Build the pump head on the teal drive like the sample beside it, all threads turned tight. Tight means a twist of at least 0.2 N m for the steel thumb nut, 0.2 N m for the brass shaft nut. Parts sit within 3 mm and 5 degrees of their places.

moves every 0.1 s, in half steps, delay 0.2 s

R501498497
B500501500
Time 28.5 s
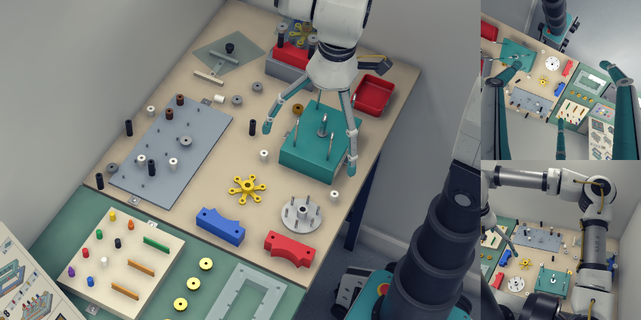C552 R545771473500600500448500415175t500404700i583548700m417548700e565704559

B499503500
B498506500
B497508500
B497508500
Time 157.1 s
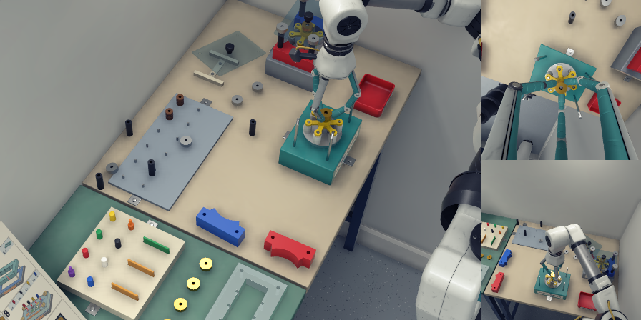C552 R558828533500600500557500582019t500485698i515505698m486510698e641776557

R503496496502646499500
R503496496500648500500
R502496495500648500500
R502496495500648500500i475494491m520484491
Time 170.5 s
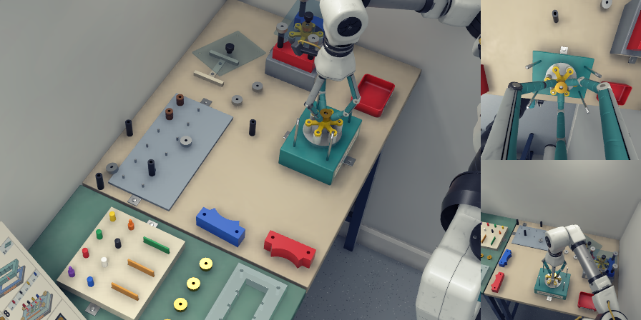C552 R559829533500600500583500556020t500484698i515508699m486508698e642776557

R503496496500650500500
R503498496500650500500
R503498496500648500500
R503496496500648500500t500513496i482492494m515491495e504494498
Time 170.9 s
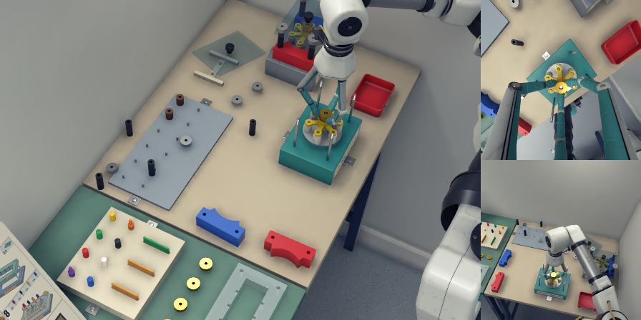C552 R559829533500600500597500476020t500484698i515508699m486508698e642775557

R502496495499648498500t500515495i480490492m518490493
R502496495499648498500t500517494i478489491m520489492
R502498495500648500500t500518494i477488491m522488491
R502498495500648500500
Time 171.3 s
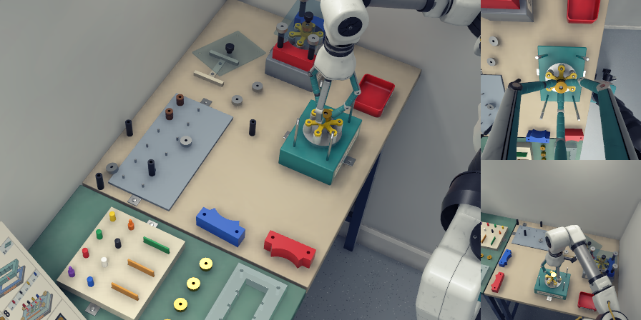C552 R559829533500600500557500418020t500484699i515508699m485508699e642775557

R502496495500648500500e506498499
R500496496500650500500
R500496496500650500500
R500498496500642500500t500515495i481490492m518491493
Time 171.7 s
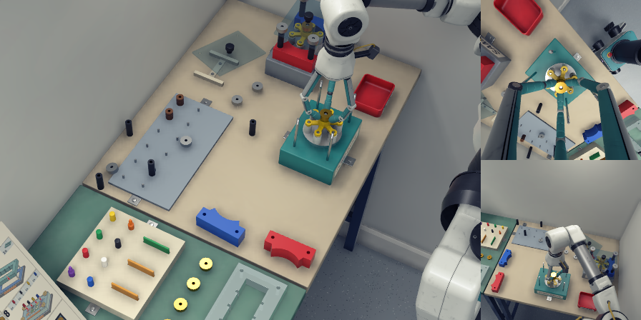C552 R559829533500600500468500405020t500484698i514508699m485507698e642775557

R500498496500602500500t500513496i483491494m516492494
R500496496500558500500t500512496i485492494m515493494
Rt500514496i482490493m517491494
Rt500516495i480489492m520490493
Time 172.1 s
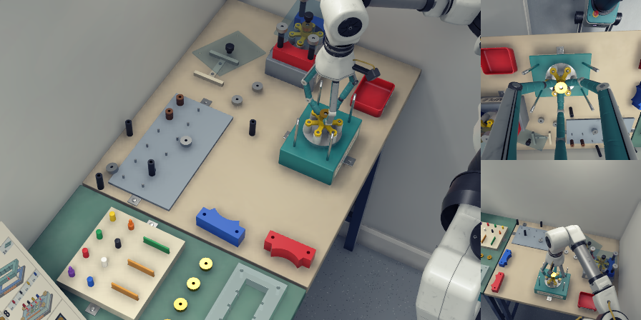C552 R559829533500600500411500455020t500484698i514508699m485508699e642775557

Rt500518494i477488490m522489491
hold
R500498496500496500500t500509497i488494496m511494496
R500498496500490500500t500499500i500500501m500500501
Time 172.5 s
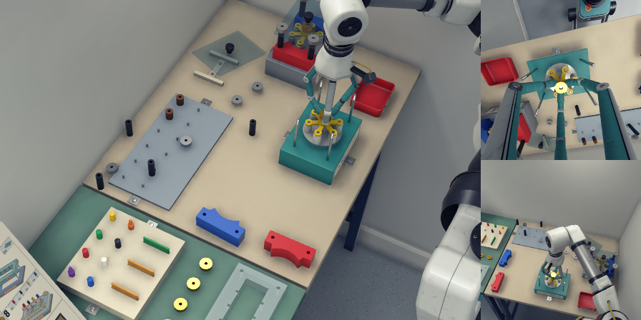C552 R559829533500600500407500464020t500484699i514508699m486508699e642775557

R500496496500482500500i501500500m499501500
R500498496500474500500t500499500i501501500m499501500
R500498496500448500500t500499500i502501500m499501500e506498499
R501498497500410500500t500498500i503501500m499502500
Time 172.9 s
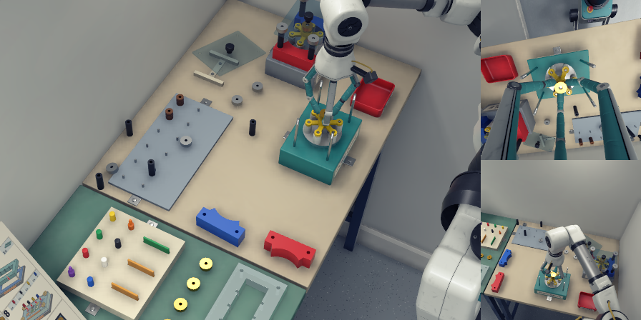C552 R559829533500600500409500459024t500482699i516509699m483508699e642775557

R501496497500378500500t500497500i503501500m498502500
R501498497500358500500i502501500
R501498497500352500500t500498500i502502500m498501500e506500499
R501498497500348500500t500498500
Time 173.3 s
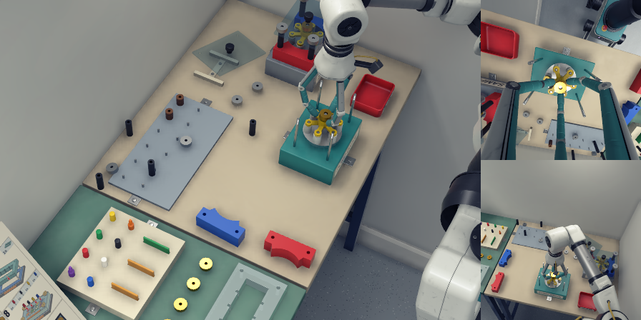C552 R559829533500600500440500420029t500479699i519510699m481510699e642775557

R501496497500348500500m499501500
R501498497500346500500
R501498497501346502500
R501496497501346502500
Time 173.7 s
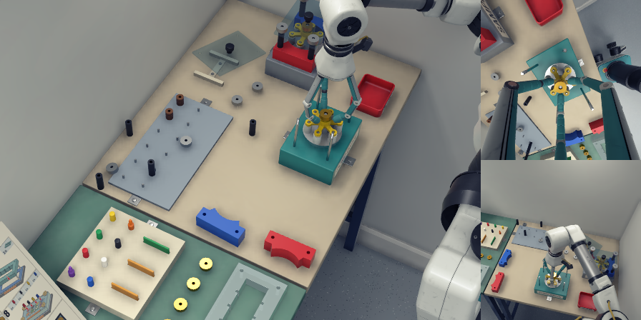C552 R559829533500600500520499402034t500477699i520512699m480511699e642775557

R503498496501346502500e508498498
R501496497500348500500
R501498497500348500500
R500498496500348500500
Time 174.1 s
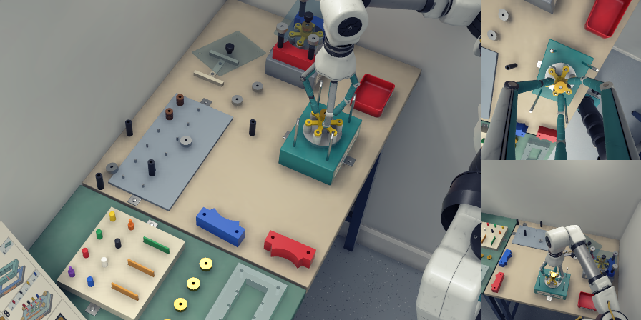C552 R559829533500600500587500451034t500476699i520512699m480512699e642776557

R501498497500346500500
R501498497500346500500
R501496497500346500500e504504500
R500498496500346500500
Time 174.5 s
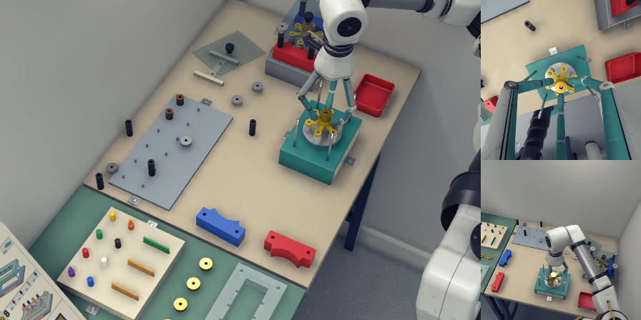C552 R559829533500600500594500534034t500476699i520512699m480512699e641776557

R500496496500346500500
R500498496500346500500e509500500
R501498497500372500500
R501498497500418500500
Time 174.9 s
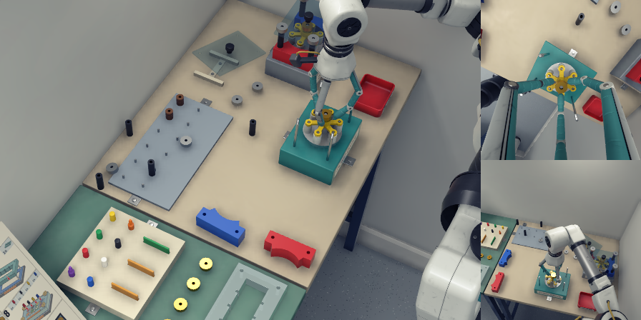C552 R559829533501600500535500594034t500476699i520512699m480512699e641776557

hold
hold
hold
hold
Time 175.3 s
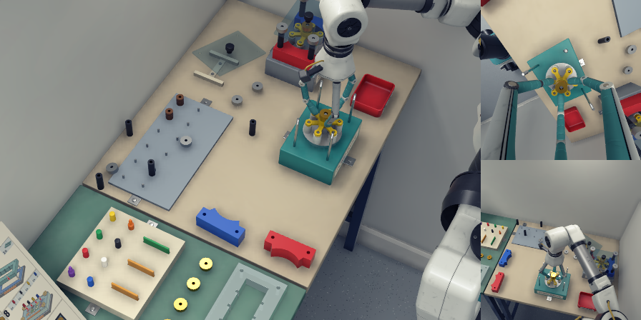C552 R559829533500600500491500600034t500476699i520512699m480512699e641776557

Rt500501500i498499500m502499500
Rt500507500i493496500m507496500
Rt500503501i499499500m501499500
Rt500509498i487493496m513493496
Rt500521492i471483487m528484487
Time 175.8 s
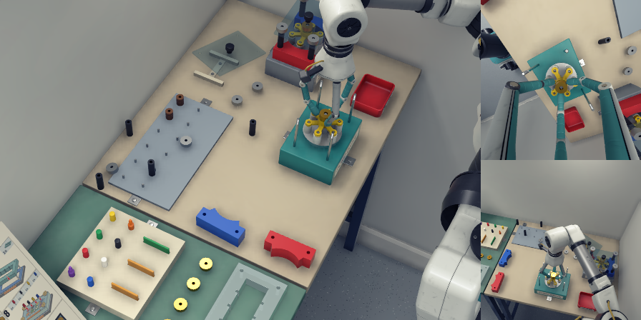C552 R559829533501600500490500599029t500479699i518510699m482510699e641776557

Rt500536484i455474475m545474475
R501496497500508500500t500531486i459477477m541476477
R501496497500544500500t500531487i458478477m542476477
R501496497500588500500t500531487m543475476
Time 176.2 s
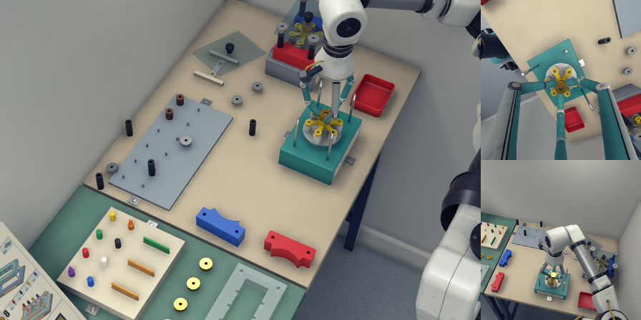C552 R559829533500600500490500599018t500485697i514507698m486508698e641776557

R501496497501622502500t500531486i456479475m543474475
R501496497501638502500t500532485i454479474m542472474
R501496497500644500500t500533486i452480474m542471474e511494499
R501496497500644500500t500533485i451480473m543470473
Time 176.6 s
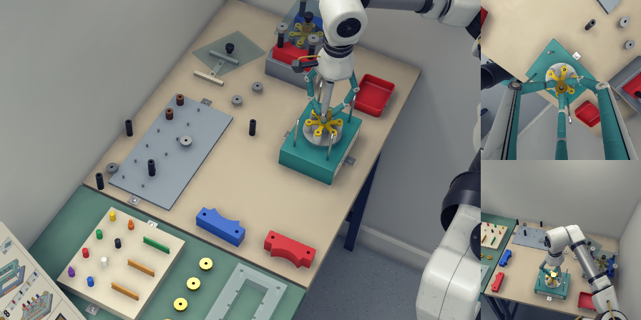C552 R559829533500600500536500593018t500485697i515505698m488510698e641776557

R501496497500646500500t500534485i450480472m544469472
R501496497500646500500i449480471
R503496496500646500500
R503496496500638500500i449481471m544468471
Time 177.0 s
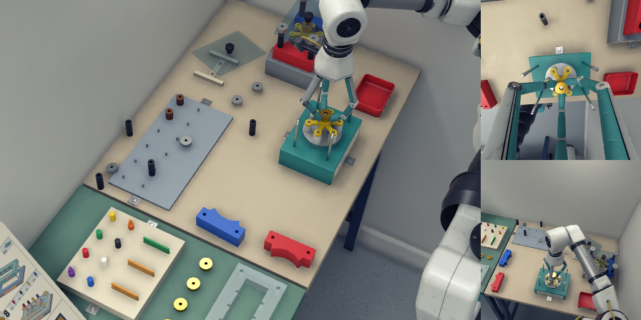C552 R558829533500600500592500538018t500486697i515505698m487510698e641775557

R503496496500600500500
hold
Ri448482471m544468471
hold
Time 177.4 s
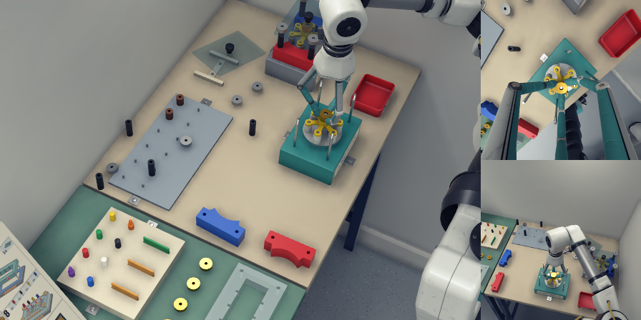C552 R558829533500600500595500470018t500485697i515505698m487509698e642776557

hold
hold
R502496495500536500500i448483471m544467471
R502496495500570500500e506498499
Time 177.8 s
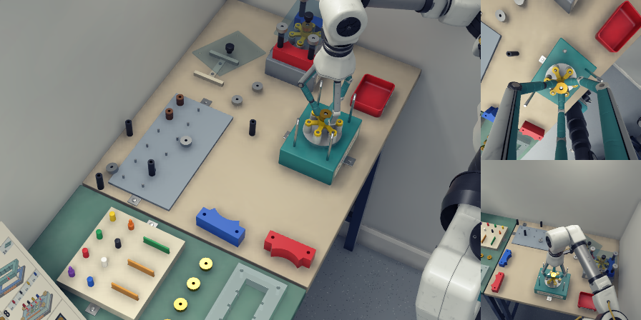C552 R559829533500600500594500465018t500485697i515506698m487509698e642776557

R502496495500598500500
R502496495500602500500i447484471
R502496495500576500500
Rt500533485i446485470m543465470
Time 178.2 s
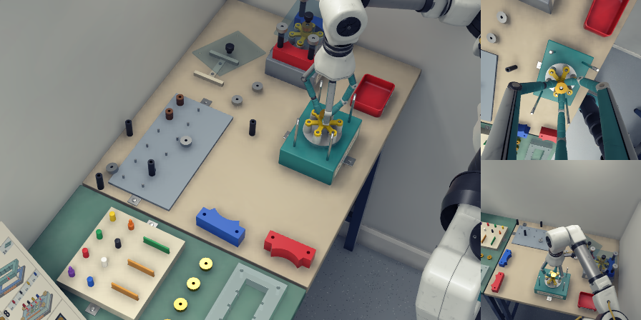C552 R559829533500600500575500434018t500485697i515506698m487509698e642776557

R502496495500518500500i446488471m542462470
hold
Rt501533486i445490471m541460469
hold
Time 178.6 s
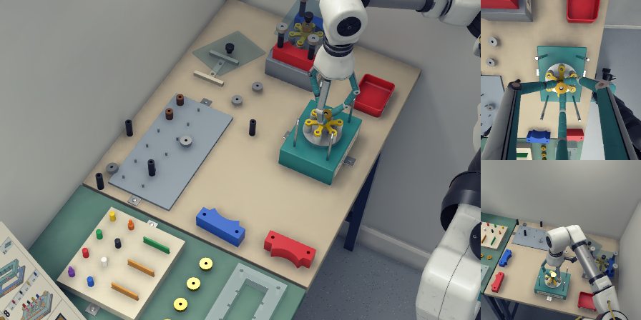C552 R559829533500600499556500417018t500486697i516503698m489512698e642776557

R502496495500520500500i444491471m539460470
R501496493500556500500
R501496493500570500500t501532486i444492471m539459470e511494499
R501496493500554500500
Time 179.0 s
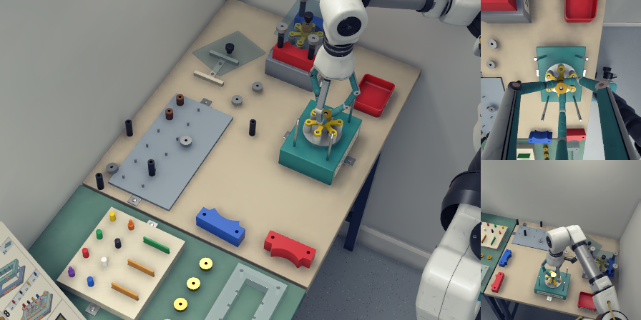C552 R559829533500600499551500414018t500486697i515504698m488511698e642776557

Rt501532486i444494471m538458470
hold
Rt501532486i443496471m538456470
hold
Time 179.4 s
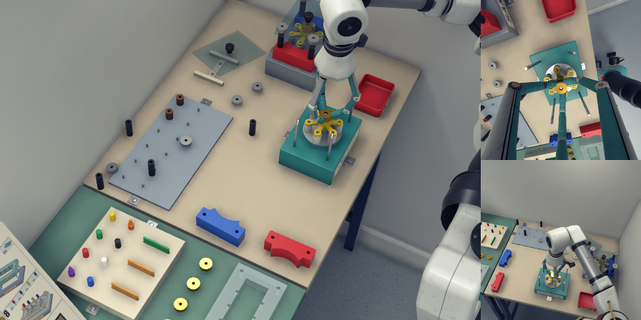C552 R559829533500600499526500403018t500485697i515503698m488511698e642775556

Rt501525491i454493479m534468478
Rt500509497i485497495m511488495
Rt500499500i501500500m499500500
Rt500499500i501501500
Rt500499500i500502500m498501500
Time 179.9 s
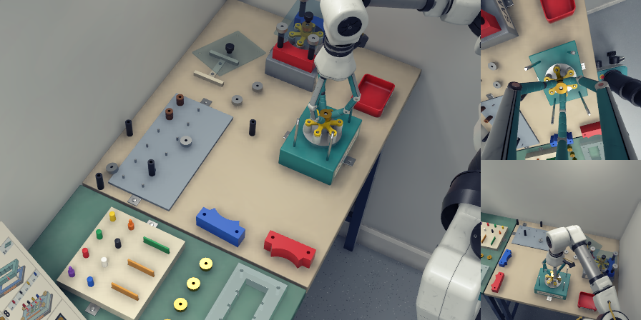C552 R559829533500600499525499403019t500485697i516502698m488512698e642775556

Rt500499500i500503500m498501500
Rt500497499i501504500m496502500
Ri501503500
hold
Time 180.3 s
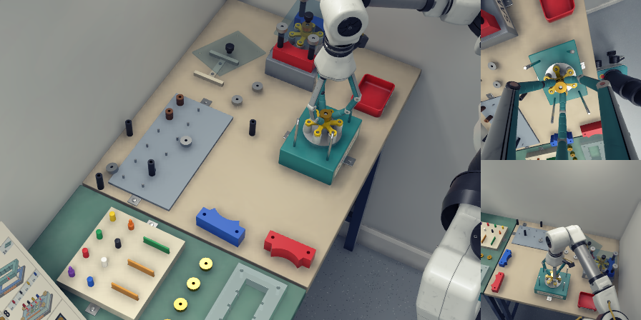C552 R559829533500600499525499403026t500481698i519504699m486513698e642775556

Rt500499501i502503500m497500500
Rt500498502i502505501m496499501
Rt500497502m496498501
R501494497i501503500
R501484497i500502500
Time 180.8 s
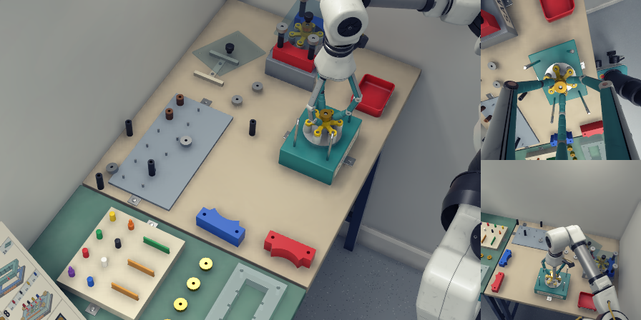C552 R559829533500600499525499403032t500478698i521508699m482514699e642775556

R501472497
R501466497
R501464497
R501474497t500499500
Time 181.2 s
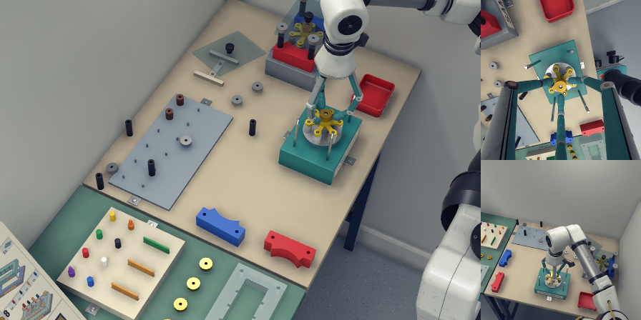C552 R559827533500600499525499403036t500476699i521512699m479513699e642774556

hold
hold
hold
hold
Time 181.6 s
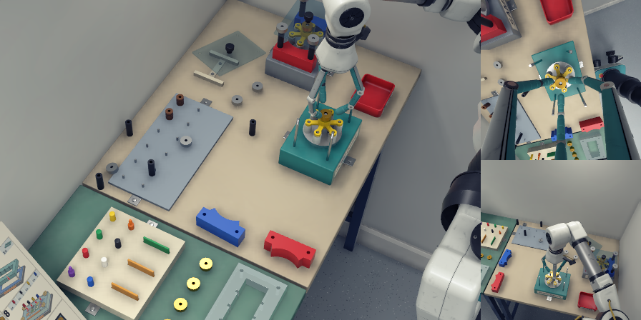C552 R559823533500600499525499403037t500475699i522512699m479513699e641773556

R500480496t500494500i505503500m494503500
R494462489502498499500t500488500i510506500m489506500
R477444474502496499500t500484500i514508500m486508500
R456442451502494499500t500484500i515509500m485508500
R431466426500492500500t500484500i515509500m485508500
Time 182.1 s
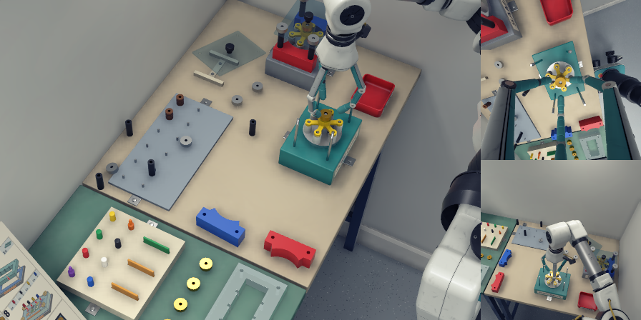C552 R559821533500600499525499403049t500468699i526515699m473515700e640772557

R412500407500490500500m490506500
R403534395500488500500e381496493
R400550393500486500500e377500486
R399558391501486502500
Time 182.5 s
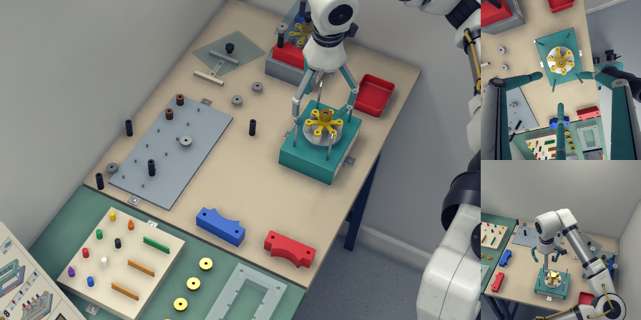C552 R549815523500600500529500404090t500448699i545526700m455525700e626769557

R399558391501486502500
R399560391499486503500
R399562391498484501500
R400562393498486501500
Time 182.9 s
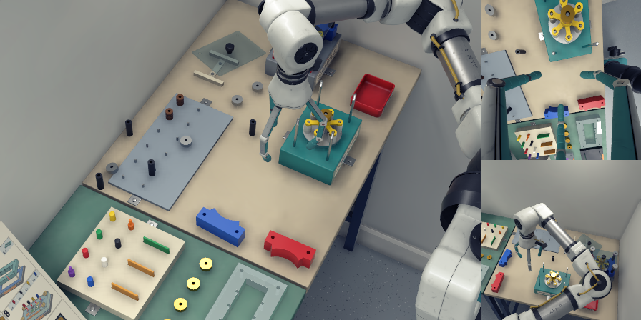C552 R534823508501600500536500407093t500447699i546527699m454527700e604769554

R401560392501486502500
R408556400501490502500
R421550411501490502500
R438538431
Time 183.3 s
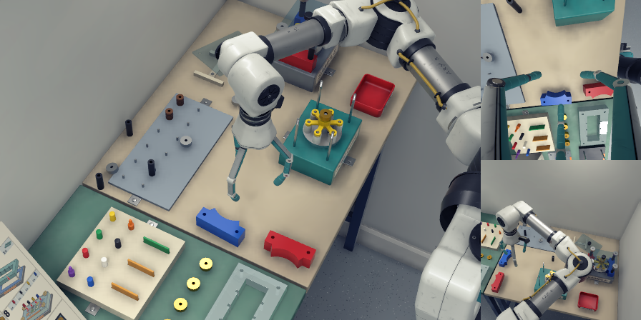C552 R516834489501600500544500410093t500447699i546527699m454527700e582773545

R455526449499496503500e454508465
R474514468
hold
R496500493
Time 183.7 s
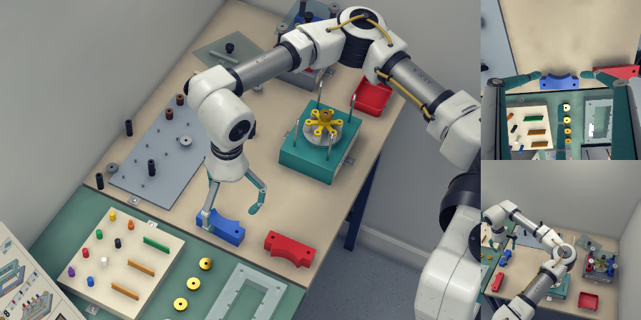C552 R504842477501600500548500412093t500447699i546527699m454527700e568775537

hold
hold
R501518497
R501538497
R502554499
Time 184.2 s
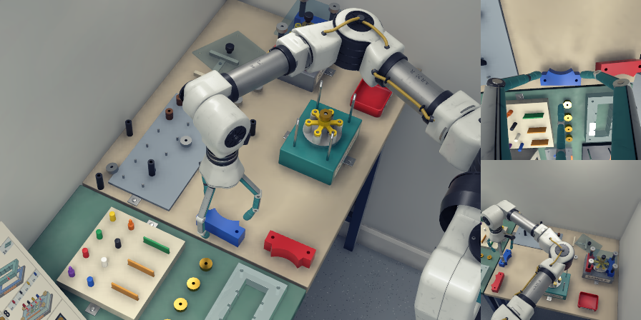C552 R502842475500600500548500412093t500447699i546527699m454527700e567775535

R499554498
R501538497
R501520497
hold
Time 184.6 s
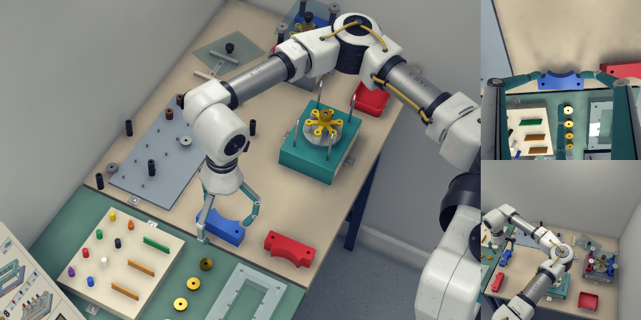C552 R502850475500600500548500412093t500447699i546527699m454527700e567779536

hold
hold
hold
Rt500506500i495497500m505497500
